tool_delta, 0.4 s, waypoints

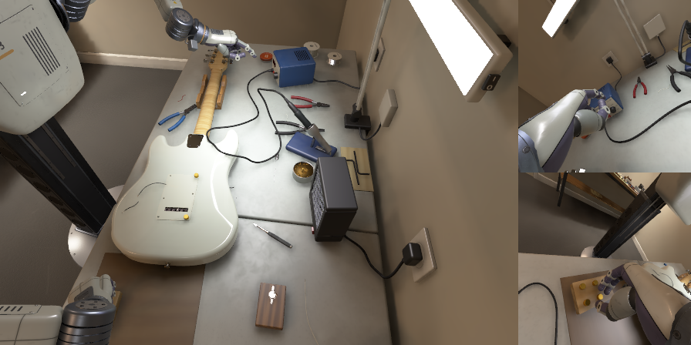R -335 674 145, 0 100 0, -67 0 74, 17, tips 15 31 124, 24 63 125, 6 63 125, -10 40 66, -22 39 59. L -79 579 938, 36 93 9, -90 37 -22, 0, tips 33 -78 94, 29 -110 121, 5 -40 64, -10 -37 59, -22 -37 54. Base. Camera 716, 0 79 61, 100 0 0

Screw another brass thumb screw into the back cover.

R500500507500500500499t500500500i500500500m500501500r500500500l500500499 L500500500t500500500i500500500m500500500r500500500l500500500 B500500500
